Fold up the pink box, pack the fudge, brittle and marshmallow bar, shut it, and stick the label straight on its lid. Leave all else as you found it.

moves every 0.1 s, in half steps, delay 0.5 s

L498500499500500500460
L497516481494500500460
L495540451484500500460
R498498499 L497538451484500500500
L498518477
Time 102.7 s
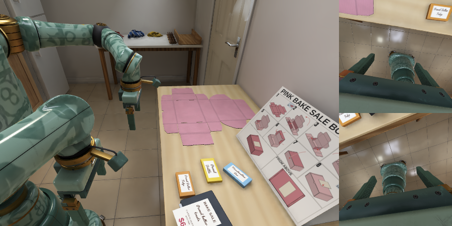C534 R460597309500600499500499400110e443529241 L470602389500600500501500400110e431539450

hold
L498498499498500499474
hold
L498500499
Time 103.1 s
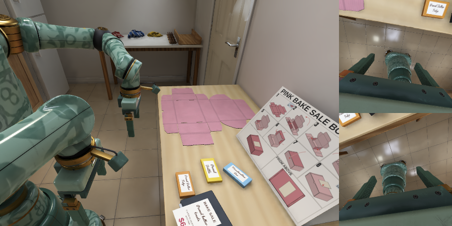C534 R460597309500600499500499400110e443529241 L470608382500600492501492400110e432545448

hold
hold
hold
hold
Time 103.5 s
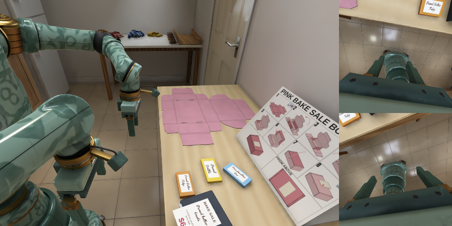C534 R460597309500600499500499400110e443529241 L470608381500600490501490401060e432545448

R495500505501502502500
R489502511507506506500
R485502519510510509500e499506498
R479502525515512512500e499502498
R472500534519516515500e497508495
R466498541521522520500e497514495
R464494548524526525500e497516495
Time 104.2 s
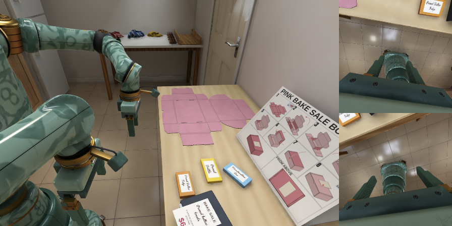C534 R459597310498600500499500400110e443530241 L469608381500600490501490401060e432545448

R461490554529532531500e495518495
R461480560531538538500e494520492
R461470566532542542500e494522492
R468460570533548546500e492526492
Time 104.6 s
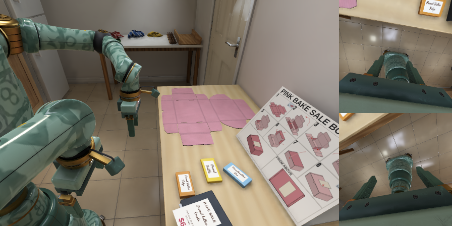C534 R454598316489598513487512402110e443532240 L470608381500600490501490401060e432545448

R476450572533554555500e492526492
R489440572533558561500e490526491
R506432570533562569500e489530489
R524426563533566575500e488530491
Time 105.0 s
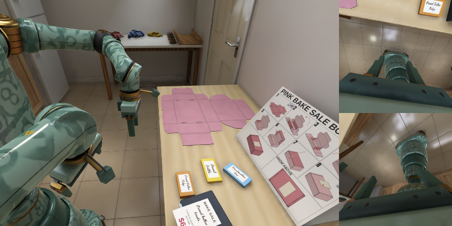C534 R446595329472588538457525413110e442536239 L469608381500600490501490401060e432545448

R544424551532570581500e486532490
R566428539530572589500e485532488
R588436526530572595500e484532489
R607446510530574602500e484532491
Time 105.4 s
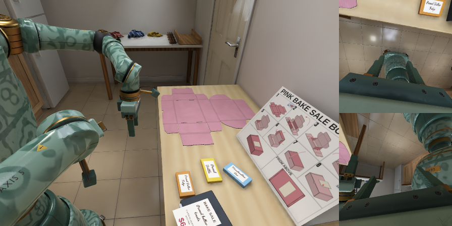C534 R442581347464556575413510451110e440541238 L470608381500599490501490401060e432545448

R621462491529574605500
R628482471531574608500
R629502454532576610500
R622522440534576613500
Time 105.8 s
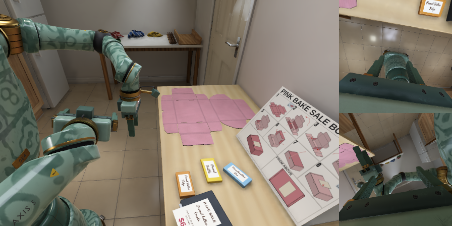C534 R454568356483523596408462493110e438547236 L469608381500599490501490401060e432545448

R609542428536576611500
R589560418535576609500
R563576413534574605500e491516495
R536584414533572600500
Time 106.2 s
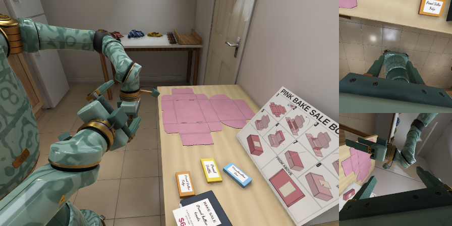C534 R484562351535506593480403514110e435552234 L469608381500600490501490401060e431545448

R510588418528572595500
R488588422523570589500
R468582427519566584500
R454572434512560578500e496506499
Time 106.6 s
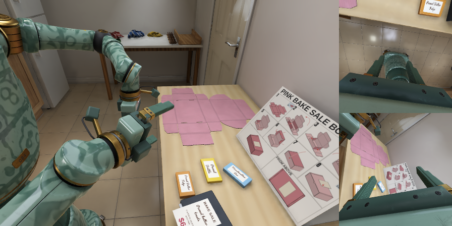C534 R503574334568530567558422476110e433556233 L470608381500599490501490401060e432545448

R443562441508556571500e496510501
R437552450504552563500e496508501
R433540455499546558500e498506501
R436530460497540551500e498506501
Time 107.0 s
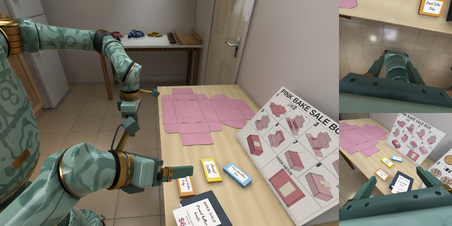C534 R503591318566562543570472434110e431558232 L470608381500599490501490401060e432545448

R441522465496534545500e498506501
R446514469495528540500e498506501
R452508472493524533500e499504502
R458504478493520527500e499504502
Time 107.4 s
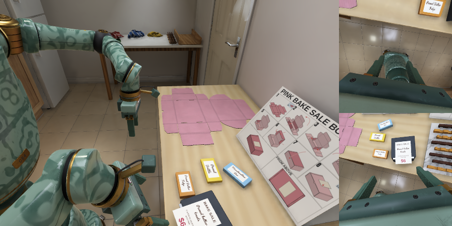C534 R490604306540588525542506409110e429560232 L470608381500599490501490401060e432545448

R465504482494516521500e499504502
R475502487495512517500e500502500
R482500489497508512500
R489498493498504508500
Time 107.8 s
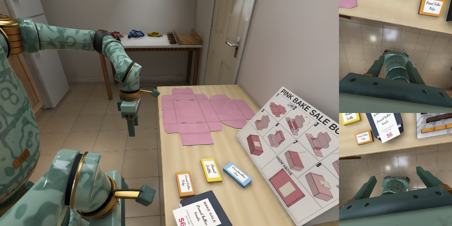C534 R477608298513598514512513402110e428562232 L469608381500599490501490401060e432545448

hold
hold
hold
B501501500
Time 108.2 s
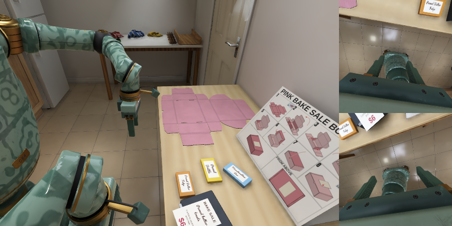C534 R471608295502599511502511401110e428562231 L469608381500599490501490401060e432545448

B503505501
B505511501
R499500504 B507516502
B510521502
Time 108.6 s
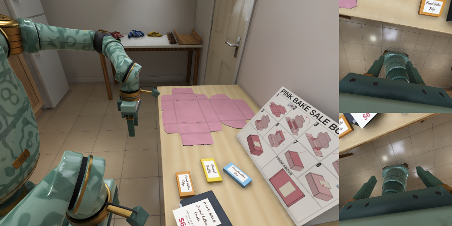C534 R470608295500600510500510400110e428561231 L470608381500600490501490401060e432545448

B513526503
B515531503
B517536504
B519539505
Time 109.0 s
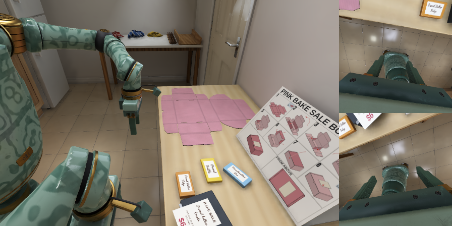C534 R472608299500599510501510401110e431562236 L471608386500600490501490400060e433545453

B521543505
B522546505
B523549505
B525552505
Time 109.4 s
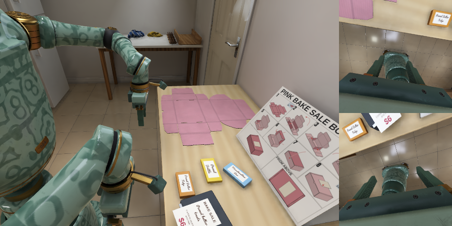C534 R479608314500599510502510401110e438562250 L477608400500600490502490401060e439545467

B526553506
B526554506
B526556506
B526556506
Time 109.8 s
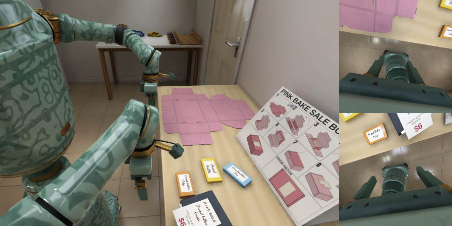C534 R489608336500599510503510401110e449562272 L486608423500600490504490401060e446545489

B527555506
B527555506
B526554506
B524552506
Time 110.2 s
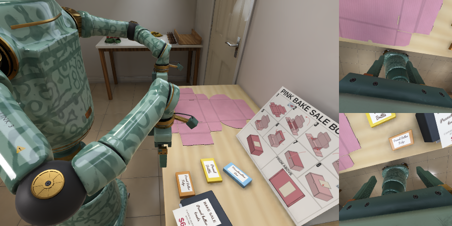C534 R501608363499599510505510401110e462562298 L496608449501600490506490401060e455545515

B523549505
B522546505
B521543505
B519540504
